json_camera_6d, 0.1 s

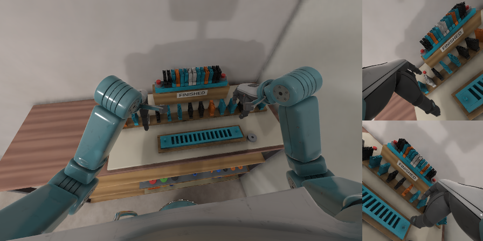R 213 -46 519, 0 57 82, -15 -81 56, 36, tips 15 12 124, 15 82 125, 6 44 74. L -127 -23 504, 0 57 82, 15 81 -56, 67, tips 15 9 124, 16 -102 125, 6 -43 74. Base. Camera 1369, 0 -57 -82
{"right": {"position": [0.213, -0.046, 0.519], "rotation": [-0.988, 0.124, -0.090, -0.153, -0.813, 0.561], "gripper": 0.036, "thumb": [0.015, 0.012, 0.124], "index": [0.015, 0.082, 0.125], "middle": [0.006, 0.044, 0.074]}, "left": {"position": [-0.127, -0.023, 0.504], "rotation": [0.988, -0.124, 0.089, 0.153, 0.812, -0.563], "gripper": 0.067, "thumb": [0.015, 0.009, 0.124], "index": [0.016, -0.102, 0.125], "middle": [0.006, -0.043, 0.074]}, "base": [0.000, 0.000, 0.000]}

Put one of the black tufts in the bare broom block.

{"right": {"position": [0.266, -0.034, 0.509], "rotation": [-0.988, 0.125, -0.087, -0.152, -0.813, 0.563], "gripper": 0.033, "thumb": [0.015, 0.015, 0.124], "index": [0.015, 0.080, 0.125], "middle": [0.006, 0.043, 0.074]}, "left": {"position": [-0.083, -0.049, 0.519], "rotation": [0.988, -0.125, 0.088, 0.153, 0.813, -0.563], "gripper": 0.051, "thumb": [0.015, -0.003, 0.124], "index": [0.016, -0.090, 0.125], "middle": [0.006, -0.043, 0.075]}, "base": [0.000, 0.000, 0.000]}
